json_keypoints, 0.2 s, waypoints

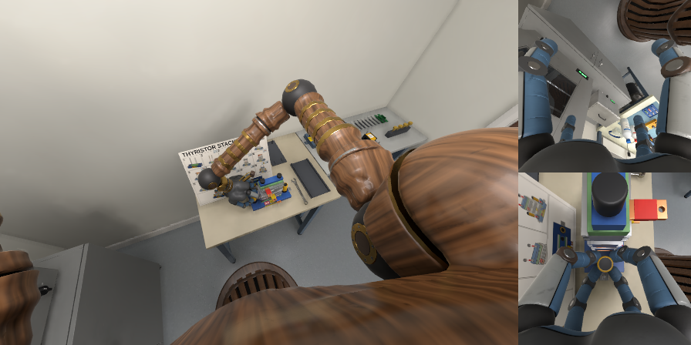R 486 -146 78, -3 -57 -82, -71 60 -38, 26, tips 0 -23 179, 25 0 178, 0 23 179, -22 0 178. L 128 528 513, 0 0 -100, 0 -100 0, 195, tips 0 110 179, 110 0 179, 0 -110 179, -110 0 179. Base. Head -22 55. Camera 104 -25 850, 53 -22 -82, -38 -93 0
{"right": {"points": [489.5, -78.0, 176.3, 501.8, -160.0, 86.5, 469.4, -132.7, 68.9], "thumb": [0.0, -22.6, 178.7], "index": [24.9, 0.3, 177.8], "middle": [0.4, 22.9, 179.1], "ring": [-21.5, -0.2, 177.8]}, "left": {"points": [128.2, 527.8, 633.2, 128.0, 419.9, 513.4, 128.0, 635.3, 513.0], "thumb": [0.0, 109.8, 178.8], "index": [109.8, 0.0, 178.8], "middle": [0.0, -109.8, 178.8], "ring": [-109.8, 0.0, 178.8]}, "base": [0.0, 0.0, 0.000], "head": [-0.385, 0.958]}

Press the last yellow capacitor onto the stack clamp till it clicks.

{"right": {"points": [489.0, -78.0, 175.6, 496.1, -155.4, 82.9, 474.2, -137.0, 71.0], "thumb": [0.0, -12.3, 173.6], "index": [11.0, -1.3, 170.9], "middle": [0.0, 5.3, 169.9], "ring": [-8.5, 1.8, 170.8]}, "left": {"points": [128.0, 527.8, 633.2, 127.9, 420.0, 513.3, 127.9, 635.4, 513.1]}, "head": [-0.383, 0.959]}
